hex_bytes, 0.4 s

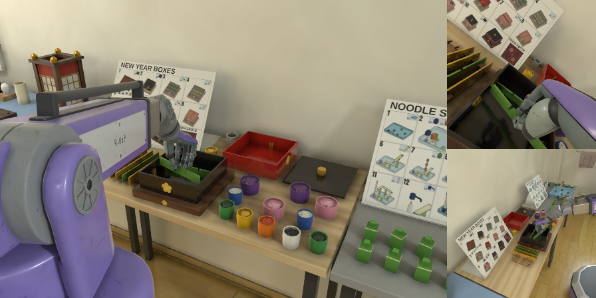R -135 532 948, -5 100 -4, 47 5 88, 0, tips 16 41 122, 20 56 121, 4 52 123, -12 47 118, -28 50 106. Base. Camera 619, 0 45 89, 100 0 0

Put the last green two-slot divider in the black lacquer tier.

80C7EB82080D7DD527FE58008008008008008008008008007F981080F800800800800800800
